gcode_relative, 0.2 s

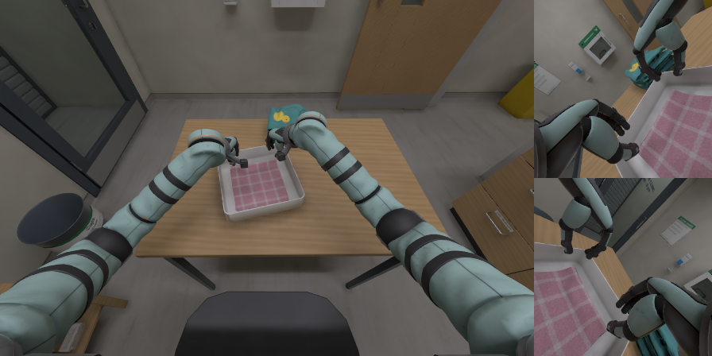R 584 -21 927, 11 10 -99, 83 54 15, 22, tips 13 22 104, 18 57 106, 4 57 105. L 553 105 927, 15 -5 -99, -99 8 -15, 23, tips 13 -22 104, 18 -57 105, 3 -57 105. Base. Head 0 48. Camera 117 0 1400, 60 0 -80, 0 -100 0

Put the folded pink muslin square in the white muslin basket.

T1 G91 G1 X0.0 Y0.0 Z0.0 A0.5 B0.0 C0.0 S24.2
T1 M100 (thumb) -0.2 -2.1 0.0
T1 M100 (index) 0.0 1.1 0.0
T2 G91 G1 X-0.8 Y0.3 Z0.4 A0.0 B0.0 C0.0 S25.0
T2 M100 (thumb) 0.3 1.9 0.3
T2 M100 (index) 0.0 -1.5 0.1
T2 M100 (middle) 0.0 -2.1 0.0
